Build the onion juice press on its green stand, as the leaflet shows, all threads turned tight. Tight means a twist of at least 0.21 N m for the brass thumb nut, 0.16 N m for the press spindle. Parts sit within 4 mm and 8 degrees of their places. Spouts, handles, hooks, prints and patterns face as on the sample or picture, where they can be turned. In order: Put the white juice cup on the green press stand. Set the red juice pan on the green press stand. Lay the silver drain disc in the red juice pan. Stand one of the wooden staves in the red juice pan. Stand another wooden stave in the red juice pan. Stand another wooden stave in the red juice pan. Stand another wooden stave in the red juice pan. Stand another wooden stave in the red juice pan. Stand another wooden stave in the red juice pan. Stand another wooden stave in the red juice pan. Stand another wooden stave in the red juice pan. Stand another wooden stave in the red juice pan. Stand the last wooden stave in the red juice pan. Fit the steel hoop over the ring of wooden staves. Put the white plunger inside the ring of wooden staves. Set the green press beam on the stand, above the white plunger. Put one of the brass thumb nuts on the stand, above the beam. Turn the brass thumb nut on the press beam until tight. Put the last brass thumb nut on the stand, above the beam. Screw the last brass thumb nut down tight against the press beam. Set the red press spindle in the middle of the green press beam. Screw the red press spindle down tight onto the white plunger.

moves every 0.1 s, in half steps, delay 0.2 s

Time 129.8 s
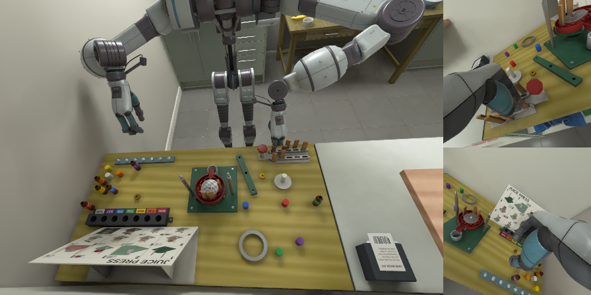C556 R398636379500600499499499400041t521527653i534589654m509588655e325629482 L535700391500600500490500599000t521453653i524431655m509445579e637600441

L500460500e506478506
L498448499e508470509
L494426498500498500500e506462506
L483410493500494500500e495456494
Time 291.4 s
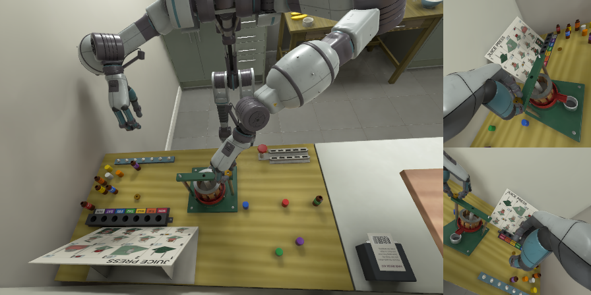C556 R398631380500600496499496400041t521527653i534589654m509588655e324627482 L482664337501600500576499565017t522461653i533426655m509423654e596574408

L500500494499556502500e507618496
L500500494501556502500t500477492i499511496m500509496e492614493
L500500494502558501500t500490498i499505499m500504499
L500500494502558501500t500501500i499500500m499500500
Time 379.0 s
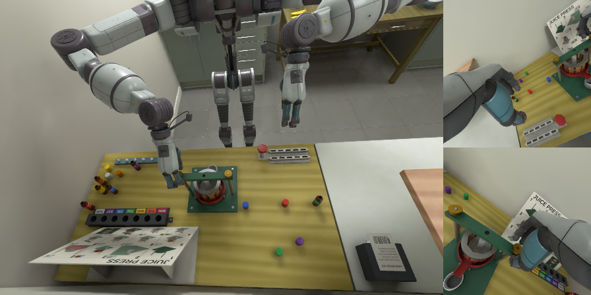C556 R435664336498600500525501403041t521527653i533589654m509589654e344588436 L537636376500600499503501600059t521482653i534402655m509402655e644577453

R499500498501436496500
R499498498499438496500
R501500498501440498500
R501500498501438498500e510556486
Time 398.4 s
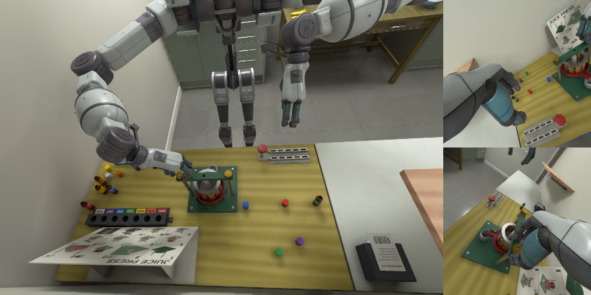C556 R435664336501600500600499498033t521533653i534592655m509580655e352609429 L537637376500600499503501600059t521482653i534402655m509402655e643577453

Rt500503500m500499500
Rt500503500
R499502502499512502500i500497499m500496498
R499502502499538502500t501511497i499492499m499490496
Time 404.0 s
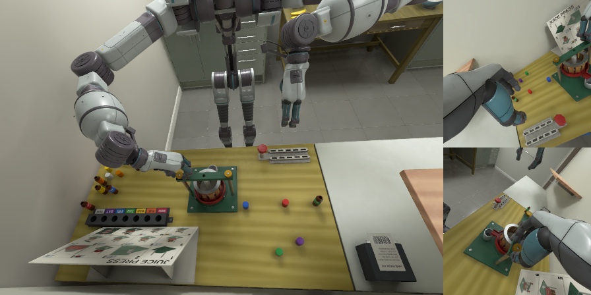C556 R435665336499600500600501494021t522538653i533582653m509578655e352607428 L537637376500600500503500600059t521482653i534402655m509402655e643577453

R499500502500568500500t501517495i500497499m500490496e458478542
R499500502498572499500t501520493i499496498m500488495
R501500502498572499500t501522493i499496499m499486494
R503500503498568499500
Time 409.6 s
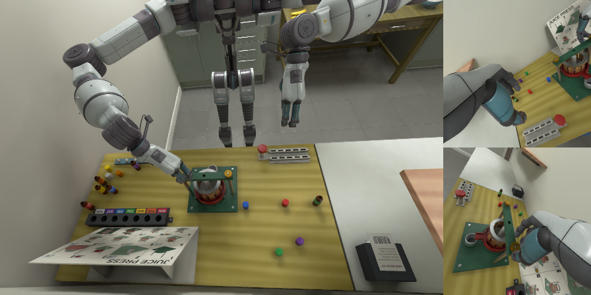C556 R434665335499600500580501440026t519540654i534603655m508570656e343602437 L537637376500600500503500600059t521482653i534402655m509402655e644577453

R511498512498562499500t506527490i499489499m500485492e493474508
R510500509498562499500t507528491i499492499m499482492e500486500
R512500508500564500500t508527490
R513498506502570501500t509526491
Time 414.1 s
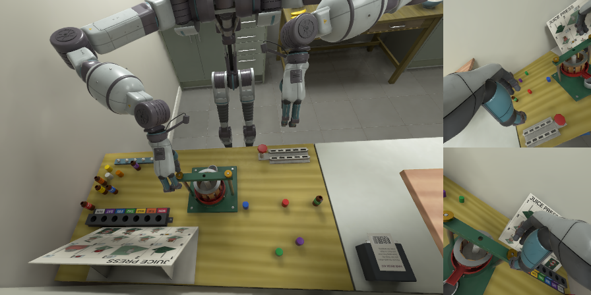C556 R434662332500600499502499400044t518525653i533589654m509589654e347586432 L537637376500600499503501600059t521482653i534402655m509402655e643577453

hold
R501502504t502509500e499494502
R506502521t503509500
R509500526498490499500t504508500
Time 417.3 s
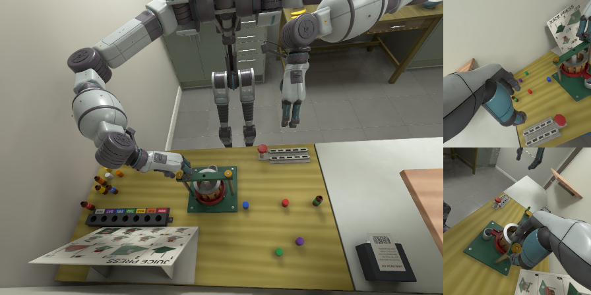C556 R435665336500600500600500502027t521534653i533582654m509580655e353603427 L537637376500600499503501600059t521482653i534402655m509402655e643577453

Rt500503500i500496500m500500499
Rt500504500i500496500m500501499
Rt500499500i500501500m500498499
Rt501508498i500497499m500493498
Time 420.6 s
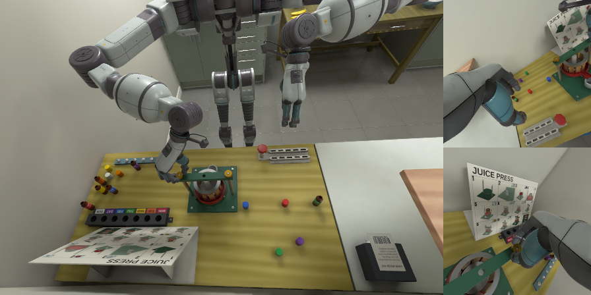C556 R435665336501600499408501460018t520537653i533575654m509576654e368596414 L538637376500600499503501600059t521482653i534402655m509402655e643577453

R498500499503550503500t501500500m500501500e552446472
Rt501500500i500501500e527462487
R498500499502490501500t501500500i500502500m500501500e504462499
R498500499502462499500t501499500i500502500
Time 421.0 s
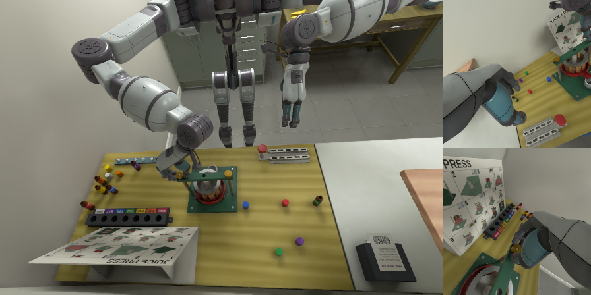C556 R435665336499600500400499498022t520535653i533576654m509578655e379586408 L538637376500600500503500600059t521482653i534402655m509402655e643577453

R500500500501434498500t501496499i500506500m500506499e458470529
R499500502501412498500t501492500i500509501m500509500
R499500504501400498500t500490500i500509501m500509500
R499502504501396498500t500496500
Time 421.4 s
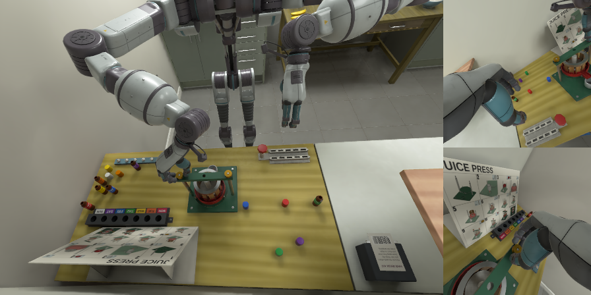C556 R435664335500600500410500455032t521530653i533582654m509584654e371579413 L538637376500600499503501600059t521482653i534402655m509402655e644577453

R499502504501394498500
R499500502501394498500t500502500i500501500e415504573
R499500502499400496500
R500498500499410496500e443504558
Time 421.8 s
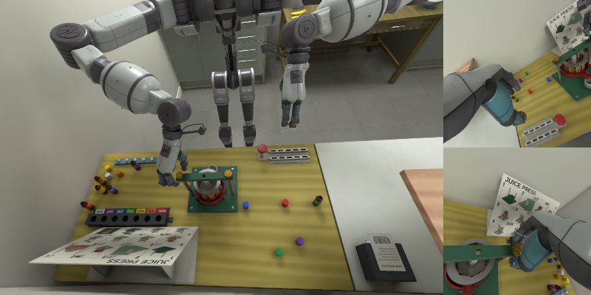C556 R435665336498600501467501406041t521526653i533588655m509589654e354580426 L537637376500600499503501600059t521482653i534402655m509402655e644577453

R500498500499418496500
R500498500499426496500
R498502499501436496500e481500521
R498500499501440496500
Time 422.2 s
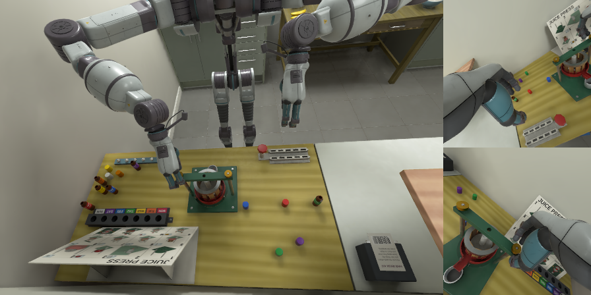C556 R435665336498600500527501404041t521527653i533588655m509589654e345580435 L537637376500600499503501600059t521482653i534402655m509402655e644577453

R499498498501442496500
R501498498499444496500
R501500498499444498500e497542497
R502500501501442498500t500501500i501498499m500499500e500566492
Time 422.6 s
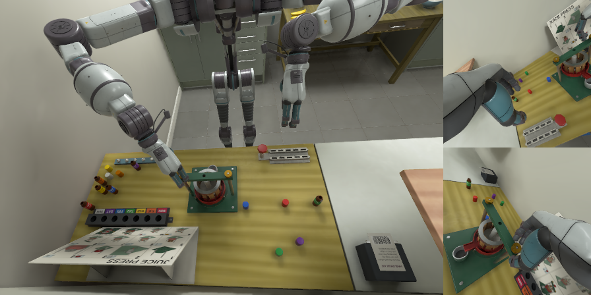C556 R435665336499600500565500424042t521527653i533591655m509589654e344582437 L537637376500600499503501600059t521482653i534402655m509402655e643577453

R501500502502436499500t500504500m500495500e508588486
R500500500502430499500t500504500e522596477
R501500498502428499500t500504500i500501500m500495500e535588469
R501502498502432499500t500503500m500495500
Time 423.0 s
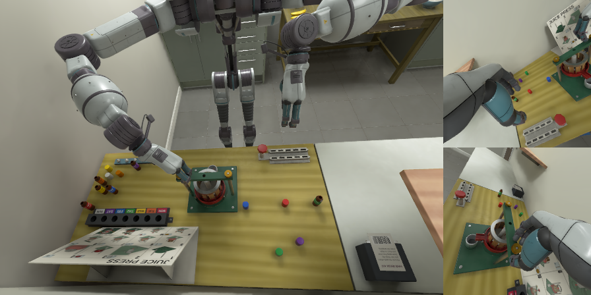C556 R435664336499600499592500461036t521530653i534588654m509585654e345598434 L537637376500600499503501600059t521482653i534402655m509402655e644577453

R501502498502442499500t500503500m500495500
R500498500500464500500t500503500m500495500
Rt500503500m500495500
R499498502t500503500i500501500m500495500
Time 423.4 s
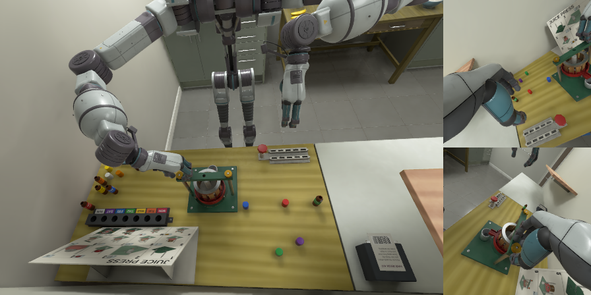C556 R435665336500600499600500502029t522534653i534589654m509578655e352607428 L538637376500600500503500600059t521482653i534402655m509402655e643577453

Rt500503500m500500499
Rt500503500m500501499
R500500500502514501500i500499500m500496498
R500500500502538501500t501511497i499494499m499490497
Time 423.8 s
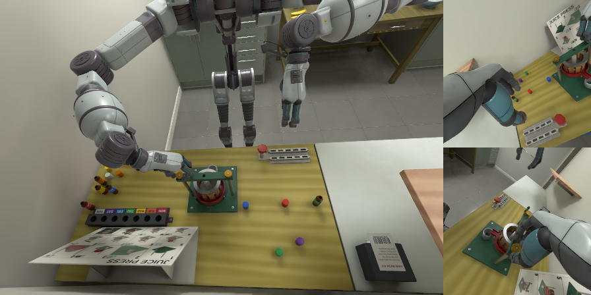C556 R435665336500600500600500501027t522537653i534590654m509578655e353606427 L537637376500600499503501600059t521482653i534402655m509402655e643577453

R499500502500558500500t501517495i499491499m499488497
R499498504498570499500t502519494i499492499m499490497e458478544
R501498504498574499500t502521493i500493499m500489496
R503498503498572499500t502522492m500488494
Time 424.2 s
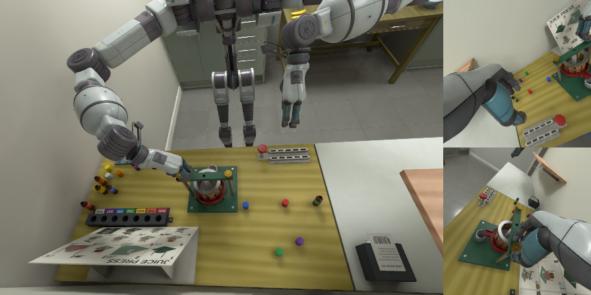C556 R434665336499600501591501458018t522540652i533582653m508575654e346604434 L537637376500600499503500600059t521482653i534402655m509402655e644577453

R506500502498568499500
R506498502498564499500t502524492i499493498m499485494
R506498502498564499500
R506498500500566500500
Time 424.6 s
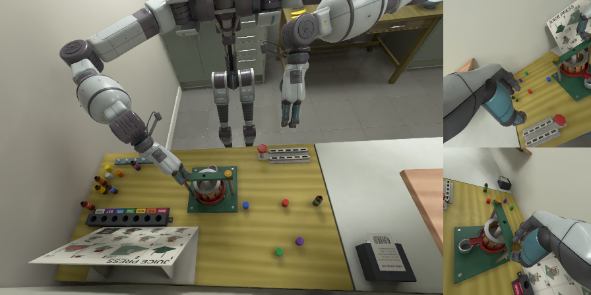C556 R434665336500600501564501423017t522540652i533581653m509574654e341599439 L537637376500600500503500600059t521482653i534402655m509402655e643577453

R504498499500568500500
R504500499499570502500
R507500498499578502500
R505500497499586502500
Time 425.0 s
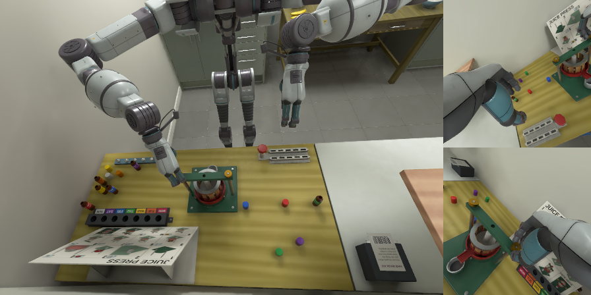C556 R434665336500600501520501402017t522540653i533581653m509574654e343600438 L537637376500600499503500600059t521482653i534402655m509402655e643577453

R505500497499594502500e553504443
R506500495499600504500
R504500493499604504500e579508426
R502498492499604504500e587512426
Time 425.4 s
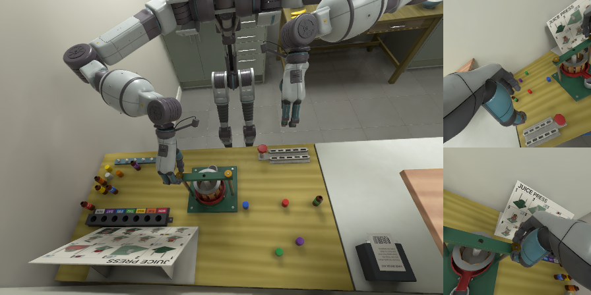C556 R435665337501600501454501411017t522539653i533580653m509573654e352602427 L537637376500600499503501600059t521482653i534402655m509402655e643577453

R502500492501604504500e590498429
R502500492501602502500t501520494i499497499m500491496e591462434
R500500492501588504500t501507499i500499500m500497499e579436445
R498500493501568504500t501500500i500501500m500499500e562450460
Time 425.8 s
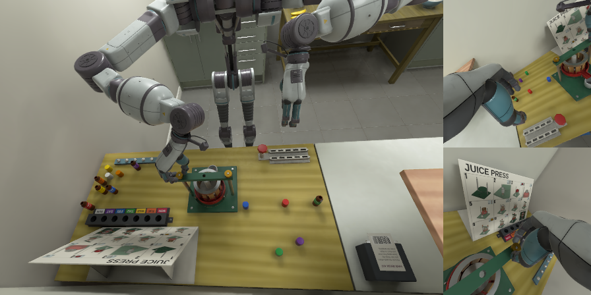C556 R435665336501600500403501475018t520539653i533580653m509574655e369600413 L537636376500600499503501600059t521482653i534402655m509402655e643577453

R497500495501538502500t502500500m500500499
R497500495502510501500t503500499i500502500m500500499
R497500495502478501500t502500499i500502500m500500499
R499500498500450500500t503498499i500503500m500502499e469480518
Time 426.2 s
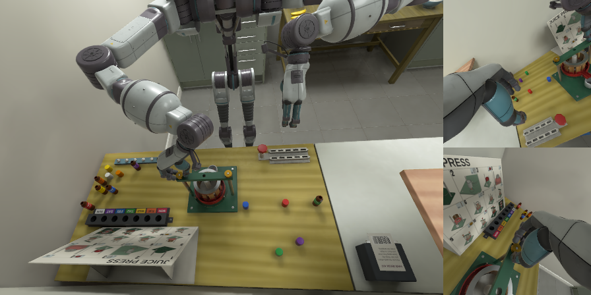C556 R435665336500600500400500497022t519536653i533581653m509576655e377594409 L538637376500600500503500600059t521482653i534402655m509402655e644577453

R498500499500424500500t502494500i500508501m500508500
R500500500500406500500t502491500i501510501m500515500e429476547
R499500502501398498500t500493501i501508501
R499500504499396498500m500505500e415486568
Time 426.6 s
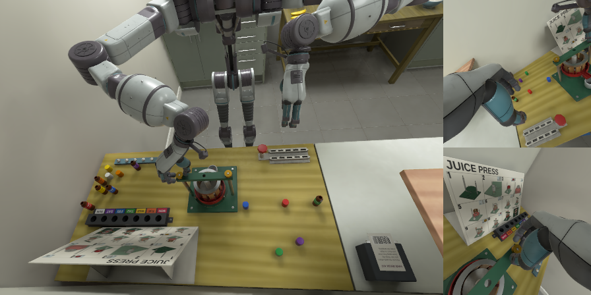C556 R435665335499600501420500440040t522529653i533590654m509588654e367589415 L538637376500600500503500600059t521482653i534402655m509402655e644577453

R497502503499396498500t499500500i500500501m500499500
R498500501499398496500e424496571
R499502502499404496500i500498500
R500498500499410496500i500498500
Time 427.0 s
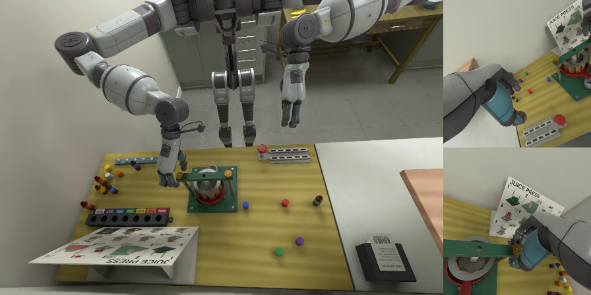C556 R435665336498600501474501404043t522527653i534592655m509589654e351587428 L537637376500600499503501600059t521482653i534402655m509402655e644577453

R498498499499418496500i500497500e464500541
R498498499501430496500
R498498499501436496500
R498502499501438496500
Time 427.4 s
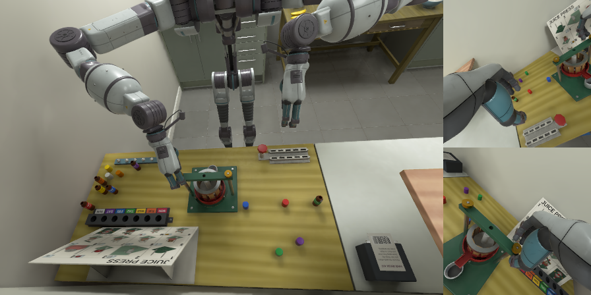C556 R435665336498600500539501408041t522527653i534589655m509589654e343587437 L537637376500600499503501600059t521482653i534402655m509402655e644577453

R499500498499440496500
R499500498501442496500
R502500501501440498500e507542490
R503500503502434499500t500503500i501497499m500496500e513570483
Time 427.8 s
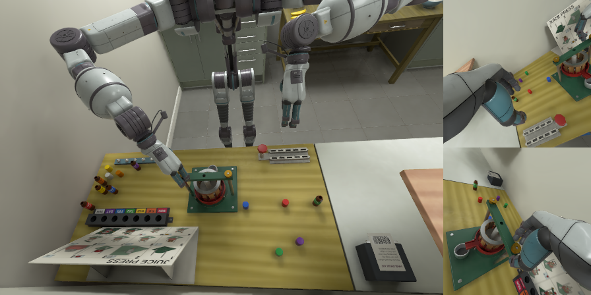C556 R434665335499600500571500429042t522527653i533592655m509589654e343590437 L537637376500600500503500600059t521482653i534402655m509402655e643577453

R505502506502428499500t500504500i501498499e525590474
R500500500502428499500m500495500e537588467
R500500500502432501500t500503500i500501500m500496500
R499502498502440501500t500503500m500496500
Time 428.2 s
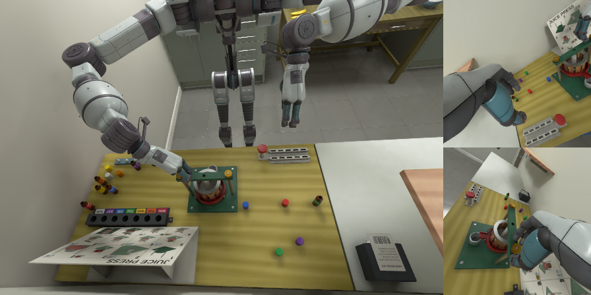C556 R435664336500600499598500479036t522531653i533590654m509584654e347606433 L537637376500600499503501600059t521482653i534402655m509402655e644577453

R501502498502462501500t500503500m500495500
Rt500503500m500495500
Rt500503500m500495500
Rt500503500m500495500
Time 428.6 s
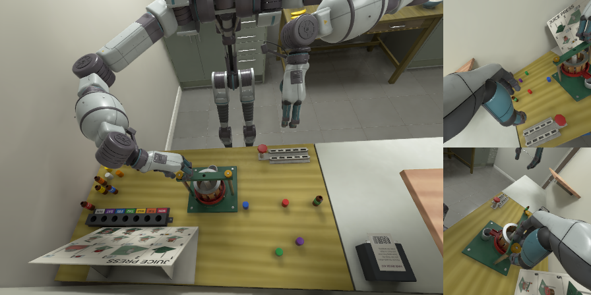C556 R435665336500600500600500501029t522535653i534590654m509578654e353609427 L538637376500600500503500600059t521482653i534402655m509402655e643577453

Rt499503500m500495500
R500502500500514500500t500501500i500499500m500499499
R499502502500538500500t501509497i500495499m500496497
R498500501500558500500t502517495i499491499m500492496e459478538
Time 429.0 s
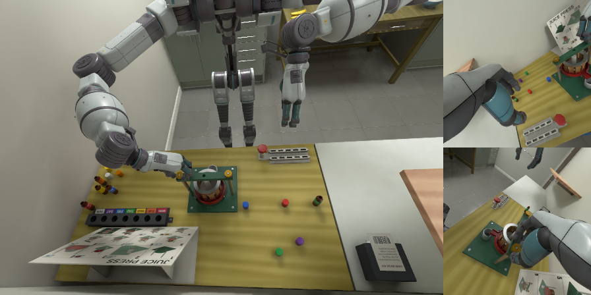C556 R435665336500600500600500497027t521536653i534590654m509575655e353609428 L538637376500600500503500600059t521482653i534402655m509402655e644577453

R497500503500568500500t503524492i499490498m500489495
R501498502500574500500t503523493m499488495
R503498503498572499500t501522493i499494499m499486495e469472532
R506498502498566499500m499485495
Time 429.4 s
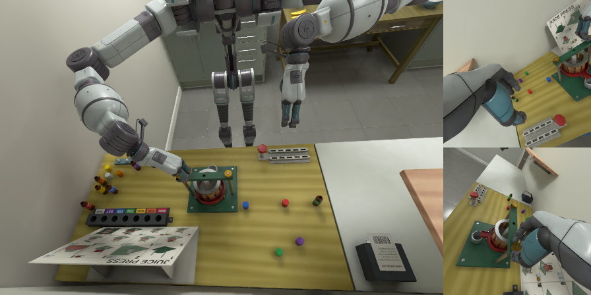C556 R434665336499600501588501452018t523540652i533581653m509575654e345605435 L537637376500600500503500600059t521482653i534402655m509402655e644577453

R506498502498564499500i499493498e485468514
R504500501498564499500t501523492i500494498
R504500501498564499500
R504500499500566500500e507492490
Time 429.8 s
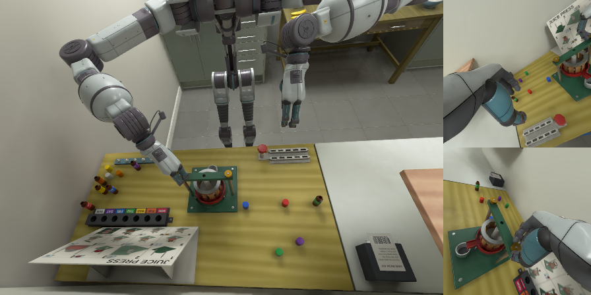C556 R434665336500600500555500417017t523540652i533580653m509574654e341599439 L537637376500600500503500600059t521482653i534402655m509402655e643577453

R506500500499570502500
R505500497499578502500
R505500497499584502500e538504457
R505500497499592502500
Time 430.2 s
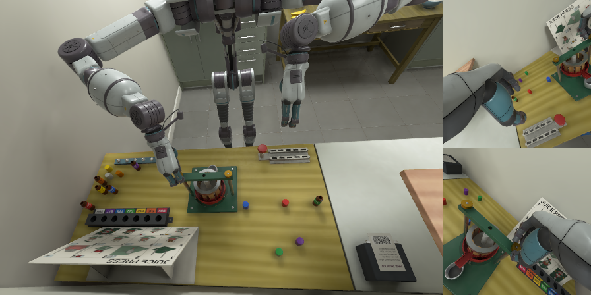C556 R434665336500600500507500400017t523539653i533580653m509574654e344599436 L537637376500600499503500600059t521482653i534402655m509402655e644577453

R506500495499600502500e568504433
R504500493501604502500
R502500492501606502500e587512426
R502500492501606504500t500524491i499496499e590500429
